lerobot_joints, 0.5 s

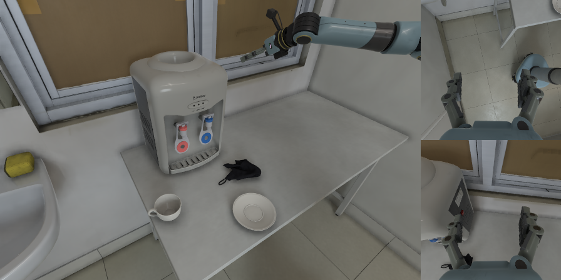R joints 3 61 89 16 -53 -130, 515 -708 419, 61 -58 -55, -63 -77 11, 104. L joints 35 16 69 37 -95 119, 591 288 303, 19 -38 -91, -86 -51 3, 104. Torso joints 657. Camera 498 158 669, 16 -77 -62, -98 -22 2
{"right_j1.pos": 3.0, "right_j2.pos": 61.3, "right_j3.pos": 88.6, "right_j4.pos": 16.4, "right_j5.pos": -53.2, "right_j6.pos": -130.4, "right_grip.pos": 100, "left_j1.pos": 35.1, "left_j2.pos": 16.0, "left_j3.pos": 69.3, "left_j4.pos": 36.8, "left_j5.pos": -94.8, "left_j6.pos": 119.2, "left_grip.pos": 100, "t1.pos": 657.1}

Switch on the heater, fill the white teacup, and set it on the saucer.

{"right_j1.pos": 9.5, "right_j2.pos": 59.3, "right_j3.pos": 83.4, "right_j4.pos": 25.0, "right_j5.pos": -49.6, "right_j6.pos": -138.4, "right_grip.pos": 100, "left_j1.pos": 35.2, "left_j2.pos": 16.0, "left_j3.pos": 69.2, "left_j4.pos": 36.9, "left_j5.pos": -94.8, "left_j6.pos": 119.1, "left_grip.pos": 100, "t1.pos": 657.1}
